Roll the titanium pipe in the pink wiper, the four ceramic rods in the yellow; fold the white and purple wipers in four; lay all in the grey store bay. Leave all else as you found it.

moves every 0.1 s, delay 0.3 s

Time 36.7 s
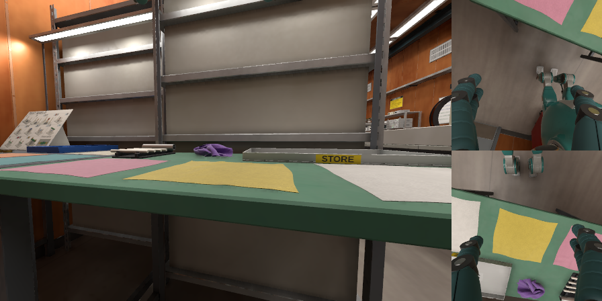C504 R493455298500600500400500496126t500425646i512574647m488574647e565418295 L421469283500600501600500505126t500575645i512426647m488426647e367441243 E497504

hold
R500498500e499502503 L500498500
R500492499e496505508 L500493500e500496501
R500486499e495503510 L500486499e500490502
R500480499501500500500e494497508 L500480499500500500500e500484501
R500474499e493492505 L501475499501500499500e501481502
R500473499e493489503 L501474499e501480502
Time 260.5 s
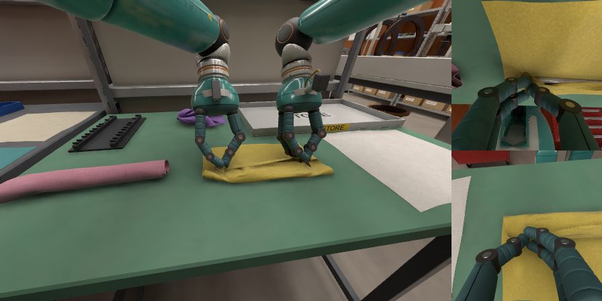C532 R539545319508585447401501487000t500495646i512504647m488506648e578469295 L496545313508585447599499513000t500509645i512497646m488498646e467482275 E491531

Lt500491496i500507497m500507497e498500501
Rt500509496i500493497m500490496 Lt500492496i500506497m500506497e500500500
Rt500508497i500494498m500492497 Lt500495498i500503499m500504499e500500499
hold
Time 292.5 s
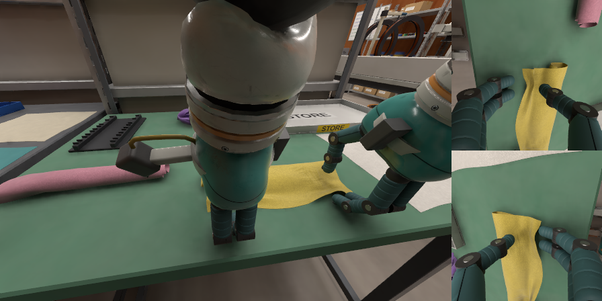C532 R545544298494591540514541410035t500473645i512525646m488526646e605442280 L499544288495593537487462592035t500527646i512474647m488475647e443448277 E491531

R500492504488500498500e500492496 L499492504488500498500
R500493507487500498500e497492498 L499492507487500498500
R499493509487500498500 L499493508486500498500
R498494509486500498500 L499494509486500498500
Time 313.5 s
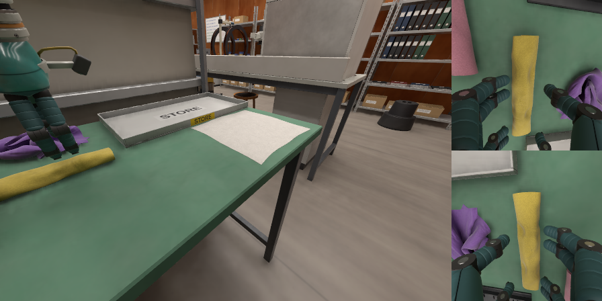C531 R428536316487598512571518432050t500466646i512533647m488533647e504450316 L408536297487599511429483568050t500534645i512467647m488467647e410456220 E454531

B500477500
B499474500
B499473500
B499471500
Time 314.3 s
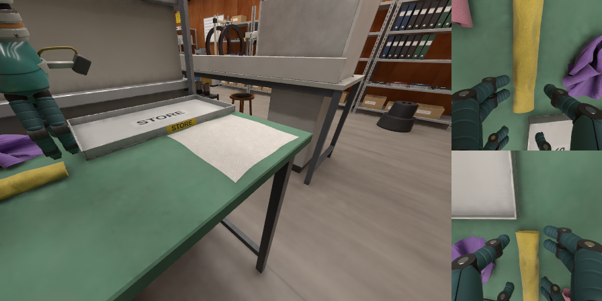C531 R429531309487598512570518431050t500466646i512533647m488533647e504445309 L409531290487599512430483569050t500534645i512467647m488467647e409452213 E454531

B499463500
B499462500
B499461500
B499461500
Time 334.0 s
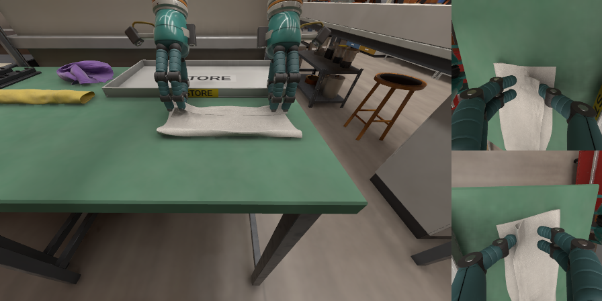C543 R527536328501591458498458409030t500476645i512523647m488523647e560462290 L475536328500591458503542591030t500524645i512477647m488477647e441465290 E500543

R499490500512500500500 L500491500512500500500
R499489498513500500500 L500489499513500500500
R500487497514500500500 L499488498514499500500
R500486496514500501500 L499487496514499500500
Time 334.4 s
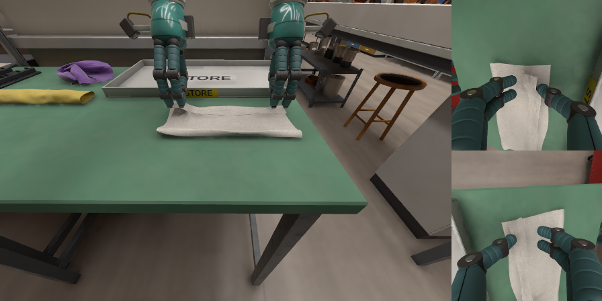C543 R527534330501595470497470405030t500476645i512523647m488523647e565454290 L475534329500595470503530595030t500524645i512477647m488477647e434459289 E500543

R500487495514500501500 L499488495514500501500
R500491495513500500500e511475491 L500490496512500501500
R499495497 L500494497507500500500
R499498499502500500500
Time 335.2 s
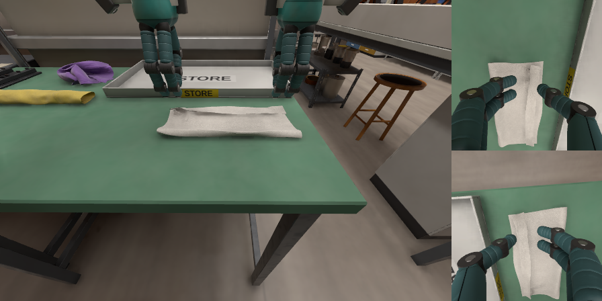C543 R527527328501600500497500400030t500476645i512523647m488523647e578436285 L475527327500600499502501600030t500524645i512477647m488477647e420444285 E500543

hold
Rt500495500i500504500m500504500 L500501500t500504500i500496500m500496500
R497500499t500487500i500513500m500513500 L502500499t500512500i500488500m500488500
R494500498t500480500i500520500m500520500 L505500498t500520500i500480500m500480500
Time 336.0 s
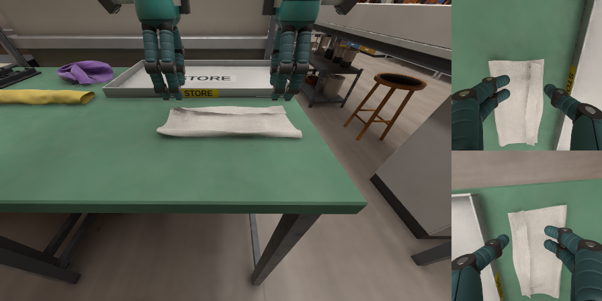C543 R525527327501600500497500400058t500462646i512537647m488537647e577436285 L476527327500600500502500600057t500538646i512464647m488464647e420444285 E500543

R489503496500499501500 L509504496i500499500
R489504496 L509505497
R490506497 L508507497
R491507498 L507508498
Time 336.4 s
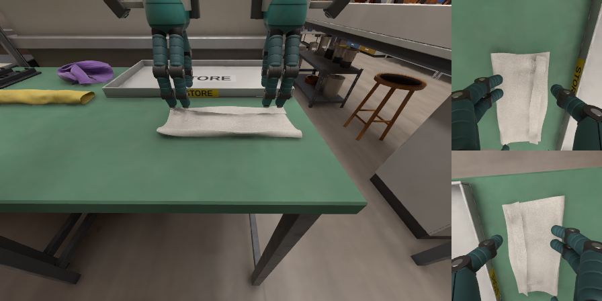C543 R521528325501600500498500400071t500455646i512544647m488543647e574436285 L480528325500600500502500600071t500545646i512457647m488457647e423444286 E500543

R492508499e491502502 L506508499
R493509499 L506508500
R494510500 L505509500
R496511500 L504510500
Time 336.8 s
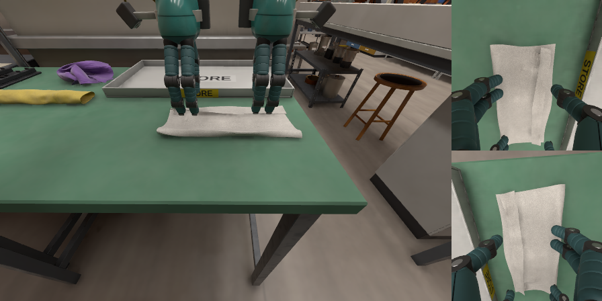C543 R516531324500600500498500400071t500455646i512544647m488543647e570438286 L484532324500600500502500600071t500545646i512457647m488457647e426446287 E500543

R498508500 L502508500
R499506500 L501505500
hold
L500501500
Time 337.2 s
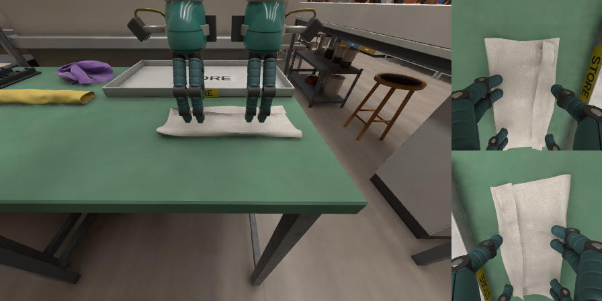C543 R514535324500600500498500400071t500455646i512544647m488543647e568440287 L485535324500600499502501600071t500545646i512457647m488457647e428448288 E500543

R500500500
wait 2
R500502500 L500503500
R500505500 L500505500
R500506500 L500506500
R500505500 L500505500
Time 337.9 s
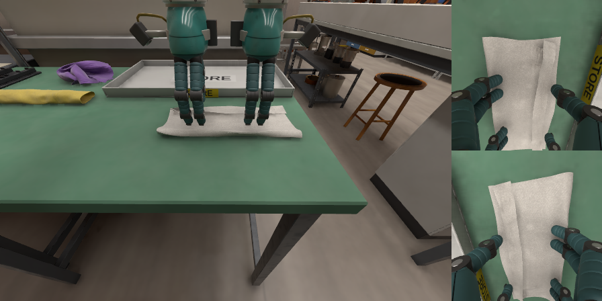C543 R514536324500600500498500400071t500455646i512544647m488543647e568441288 L485536324500600500502500600071t500545646i512457647m488457647e428449288 E500543

R500505500 L500505500
R500505500 L500505500
R500503500
hold
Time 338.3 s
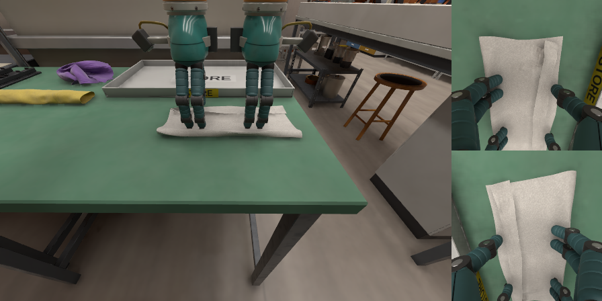C543 R514538324500600500498500400071t500455646i512544647m488543647e568443288 L485538324500600500502500600071t500545646i512457647m488457647e428451288 E500543

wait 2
R500501500 L500501500
hold
L500501500
Rm500501500 L500502500
R500502500 Li500499500
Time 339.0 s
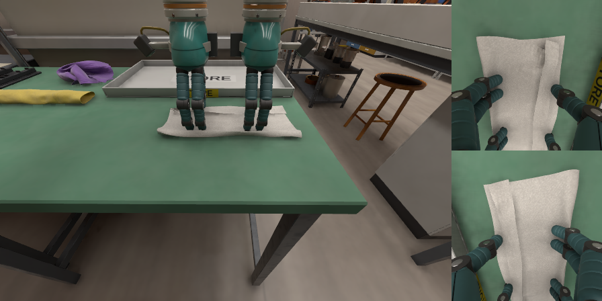C543 R514539324500600500498500400071t500455646i512544646m488544647e568444288 L486540324500600500502500600071t500545646i512457647m488457647e429451288 E500543

Lm500499500
hold
Lm500499499
Li500499499
R500501499t500492500i500509500m500509500 L500501499t500509500i500491499m500491499
R500501498i500511500m500511500 L500501497t500510499i500489499m500492500
R500501496t500492500i500511500m500512500 L500501496t500511500i500491500
R501500495t500497500i500508500m500508500 L499501496i500497500
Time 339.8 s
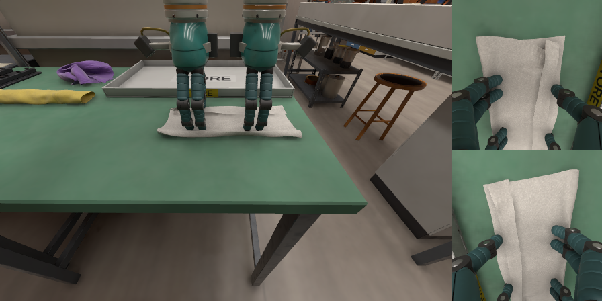C543 R514540324500600499498499400072t500455646i512544646m488544646e568444288 L486540324500600500502500600072t500545645i512456646m488456646e429452288 E500543

R501500497 L499500497t500505500
R500501499i500502500 Li500501501
Rm500501500 L500501500t500501500
Ri500499500m500499500 Lt500499500
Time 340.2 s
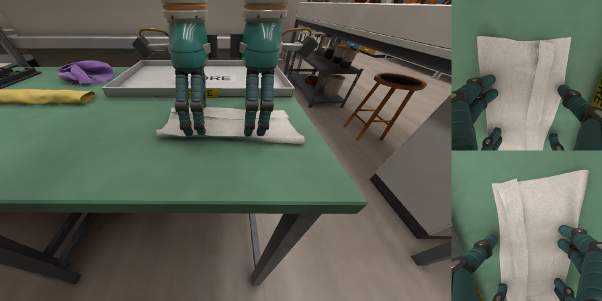C543 R514539322500600499498499400091t500447646i512555647m488555647e568443288 L486540322500600500502500600091t500556645i512447646m488449646e428451288 E500543

Ri500498500 Lt500498500i500502500
Ri500497500m500498500 Lt500495500m500503500
Ri500497500m500498500 Lt500491500i500505500m500506500
Ri500496501m500497500 Lt500488501i500507501m500509501
Rm500497500 Lt500491500
Ri500496501m500497501 Lt500496500i500504500m500504500
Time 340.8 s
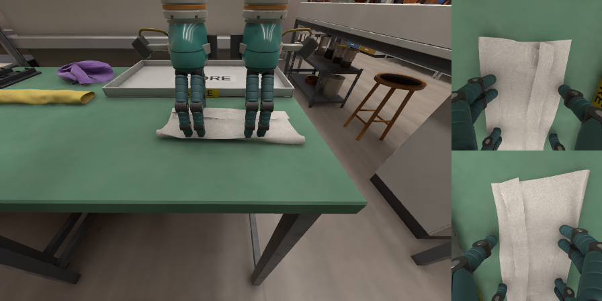C543 R514540322500600500498500400091t500447646i512555646m488555646e568443288 L486540322500600499502501600090t500555645i512448647m488449646e428451288 E500543

Rm500498500
Ri500496500 Lt500501500
Ri500496500 Li500502500
Ri500496500 Lm500501500
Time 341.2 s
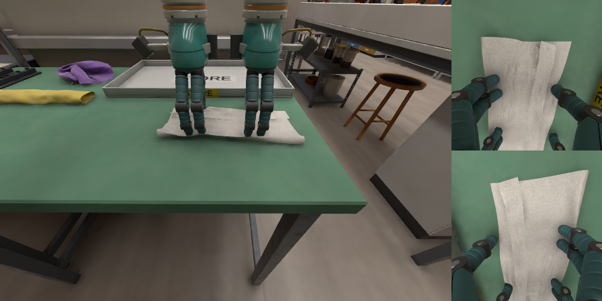C543 R514539322500600499498499400089t500447646i512553647m488552646e568443288 L486540322500600499502501600074t500545646i512453647m488456647e428451288 E500543

Lt500499500i500503500m500502500
hold
R500500501 Li500502500
R500495501 L500496500i500502500
R500490501 L500491500
R500491500i500501500 L500491500m500501500
Ri500502500 Lt500508500i500493500m500491500
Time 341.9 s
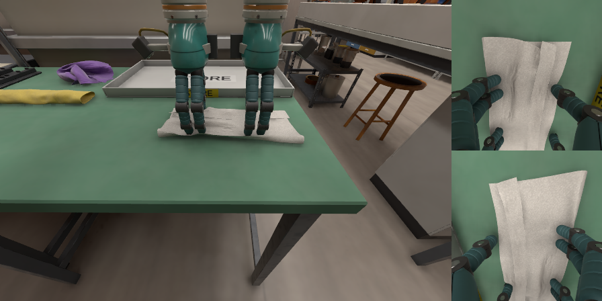C543 R514539322500600499498499400087t500447646i512551647m488551646e568443288 L486540322500600499502501600072t500545645i512455646m488457646e428451288 E500543

hold
hold
hold
hold
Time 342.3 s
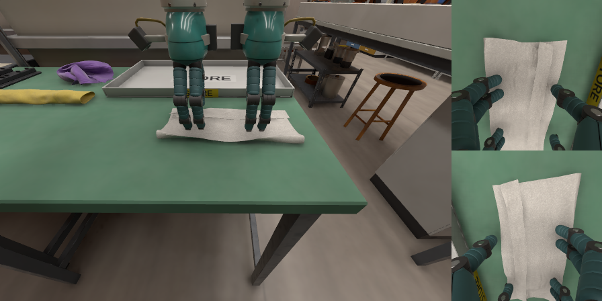C543 R514537322500600500498500400087t500447646i512550647m488551646e569441288 L485537322500600500502500600073t500546646i512455647m488457646e427449288 E500543

R501499498501500500500t500509500i500492500m500491500 L499499500501500500500t500489500i500509500m500509500
R502498497t500513500i500488500m500487500 L498498499502500500500t500486500i500512500m500512500
R504497495502500500500i500488500m500488500 L497496497503500500500i500512500m500512500
R505497494503500500500t500507500i500488500m500488500 L495496496503500500500i500512500m500512500
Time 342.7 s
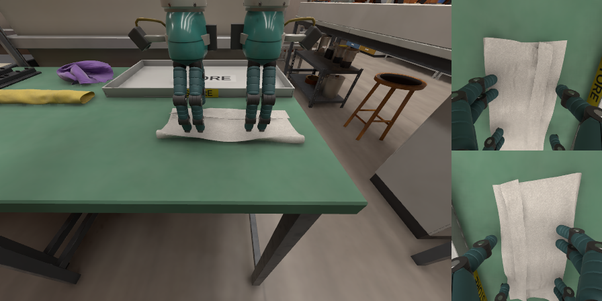C543 R514537322500600500498500400087t500447646i512551647m488551646e569441287 L485537322500600500502500600086t500552646i512449647m488449646e427449288 E500543

R505496494504500500500i500488500m500488500 L495496497503500500500i500512500m500512500
R505497494504500500500t500505500i500488500m500488500 L495497498503500500500t500490500i500512500m500512500
R505497495503500500500t500511500i500488500m500488500 L495497498504500500500t500489500i500512500m500512500
R505498496503500500500t500512500i500489500m500489500 L496497498504500500500t500488500i500511500m500511500
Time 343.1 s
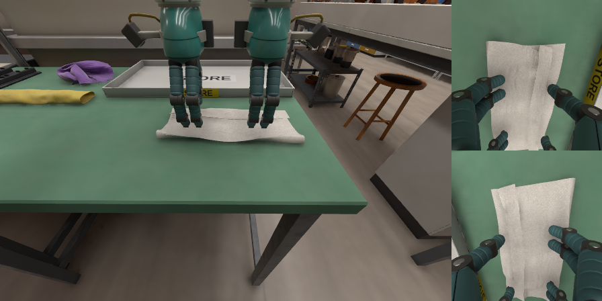C543 R515535320500600503498503400062t500459646i512538647m488538646e571439286 L484536321500600504502496600060t500539646i512462647m488462646e425447287 E500543

R505498497503500500500t500512500i500494500m500495500 L495498499503500500500t500489500i500505500m500505500
R505499497503500500500t500505500i500499500m500499500e502491497 L495499500503500500500t500495500i500504500m500504500
R505499498503500500500t500509497i500493498m500493498 L495499500503500500500t500499500i500501500m500501500
R506499499504500500500t500504500i500498500m500498500 L495499500504500500500t500496498i500505499m500505499
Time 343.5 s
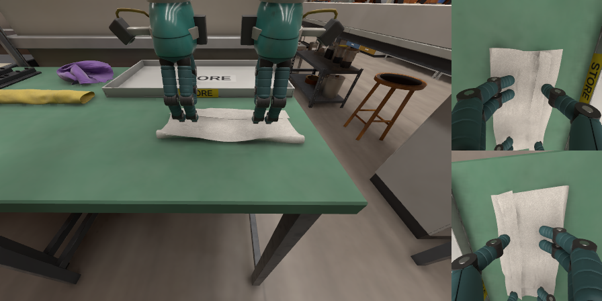C543 R518534318500600509498509400039t500469646i512525647m488524647e574435285 L482534320500600509502491600036t500529646i512476647m488476647e422444286 E500543

R506500500504501500500t500508498i500494498m500495499 L495500500504500500500t500499500i500501500m500501500
R506501500503500500500t500515495i500489496m500490497 L496501500503500500500t500494499i500503499m500503499
R505502501503500500500t500501500i500499500m500499500 L495502502503500500500t500491497i500506498m500506498
R505502502504500500500t500495502i500504502m500504501 L495502503504499500500t500500501i500499500m500499500
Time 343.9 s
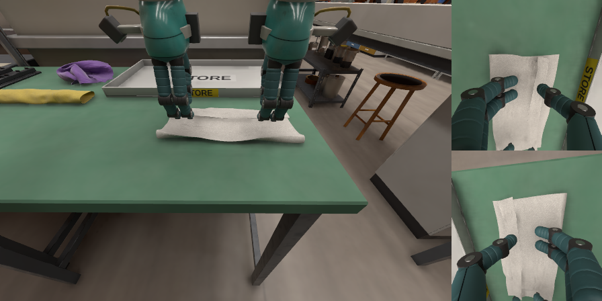C543 R520533318500599514498514401024t500478644i512519646m488519646e575431284 L480533320500599514502486599027t500523645i512480647m488480646e420443285 E500543

R505502503504500500500 L495503503504500501500t500503501
R506503503503500500500 L495503503503500501500
R506504504503500500500 L495504504503500500500i500498501m500498501
R506504505503500500500i500501500 L495504505504500500500
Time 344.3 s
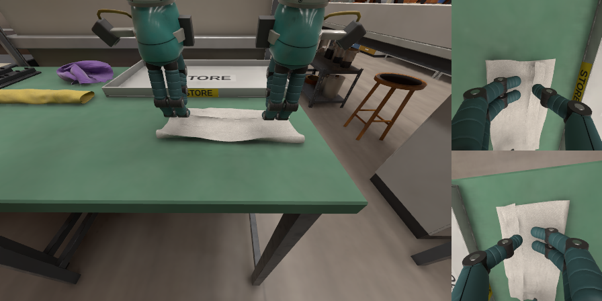C543 R522534318500598520498520402016t500483644i512516645m488516645e576430283 L478534320501598519502481598015t500516644i512484645m488484645e418442284 E500543

R505503504503500500500 L496504504503500500500
R503502503 L498503503
R502501502501500500500 L499502502501500500500
hold
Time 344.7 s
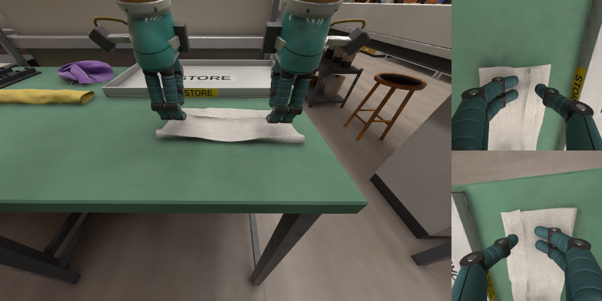C543 R525535320500597524498524403024t500479645i512519647m488520646e577430283 L476536322500597525502475597024t500521645i512480647m488480646e417443284 E500543

hold
hold
R500502501 L500501501
R500504503 L499503503
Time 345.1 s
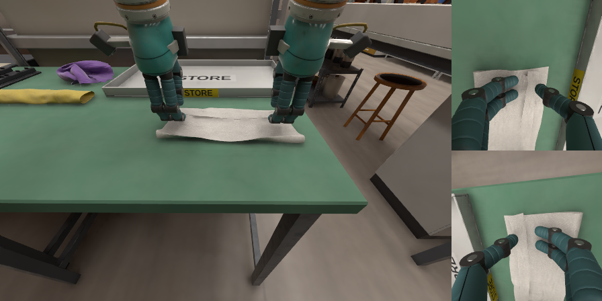C543 R526536321500597526498526404024t500479645i512520647m488520646e578431283 L475536323500596526502474596024t500521645i512480647m488480647e416443284 E500543

R500505506 L499505505
R500504508 L500505507
R500503508 L500503508
R500501509 L500500509
R500500510 L500500509
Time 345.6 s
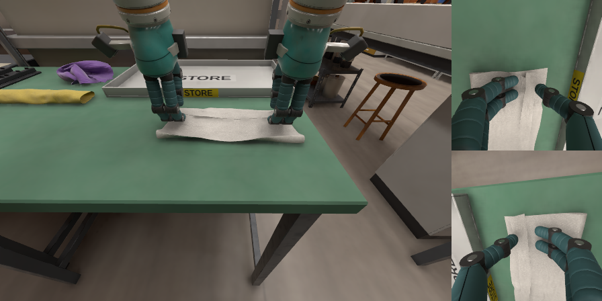C543 R526537322500597526498526403024t500479645i512520647m488520646e577432283 L475537324500596526502474596024t500521645i512480647m488480647e417444284 E500543

R500500509e496501501 L500500509
R500500509 L500500509
R500500510 L500500509
R501501510 L500501509
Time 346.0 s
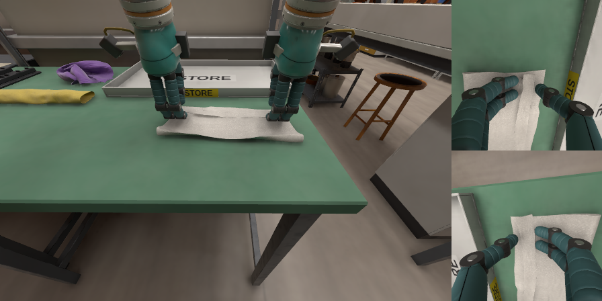C543 R526538326500597526498526403024t500479645i512520647m488520646e577434284 L475538328500597526502474596024t500521645i512480647m488480647e418445285 E500543

R501500510 L501500509
R500499509 L501499510
R500499509 L500498509
R500498509 L500497509
